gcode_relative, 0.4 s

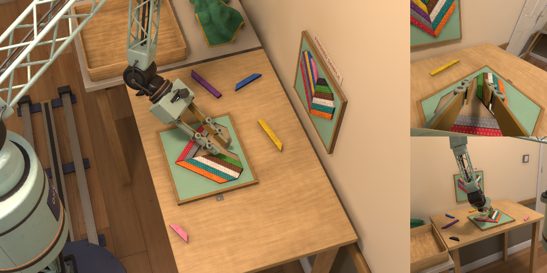R 656 115 872, 54 -58 -61, -73 -68 0, 32. Camera 363 -850 2343, 15 56 -82, 95 -30 -3

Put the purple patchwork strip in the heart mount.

G91 G1 X9.9 Y82.4 Z15.7 A2.8 B2.6 C-4.6 S31.7
